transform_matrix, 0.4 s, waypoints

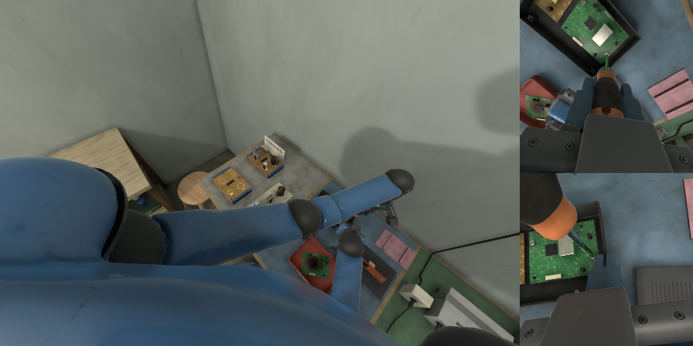R 445 -290 845, 62 -27 -73, -40 -92 0, 2. L 474 -283 965, 0 0 -100, 17 -99 0, 33. Base. Camera 97 22 1622, 54 17 -83, 30 -95 0
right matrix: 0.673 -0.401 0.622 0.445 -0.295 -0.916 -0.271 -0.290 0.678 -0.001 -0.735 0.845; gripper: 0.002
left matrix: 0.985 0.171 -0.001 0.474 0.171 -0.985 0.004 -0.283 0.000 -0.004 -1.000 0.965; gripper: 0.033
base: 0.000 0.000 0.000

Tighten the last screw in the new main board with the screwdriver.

right matrix: 0.683 -0.396 0.613 0.444 -0.291 -0.918 -0.269 -0.290 0.670 0.006 -0.743 0.846; gripper: 0.000
left matrix: 0.728 -0.685 0.007 0.475 -0.685 -0.728 0.004 -0.280 0.002 -0.008 -1.000 0.962; gripper: 0.023
